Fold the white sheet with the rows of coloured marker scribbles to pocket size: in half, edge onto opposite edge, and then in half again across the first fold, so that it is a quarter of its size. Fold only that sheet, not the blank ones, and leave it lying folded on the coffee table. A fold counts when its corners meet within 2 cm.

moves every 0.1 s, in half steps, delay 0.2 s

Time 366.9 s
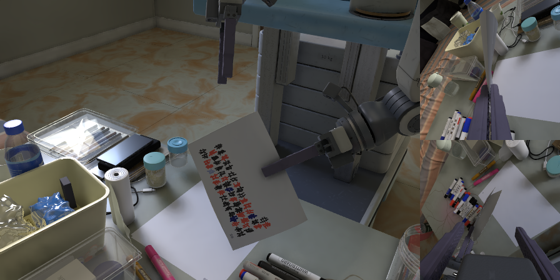C531 R513562413496585447494553585080e519443480 L527593384408540497521554582002e586497382

R558526431494496491500 L537516472500496545500
R536540434 L534516475501498541500
R519552445 L528516480500498534500
R509548463 L518512487500498523500
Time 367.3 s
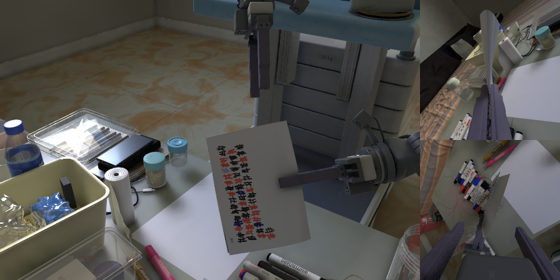C531 R526565402502582443495557582080e523449470 L533595379401513495504557582002e597516379

R503530480 L510506493499498513500
hold
hold
R499500501
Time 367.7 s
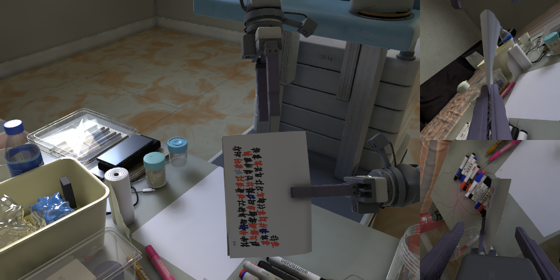C531 R527573396503582443495557582080e524454464 L536597377400500494495558582002e600524379

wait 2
R500504497
R500524483
R502544467
R503554460
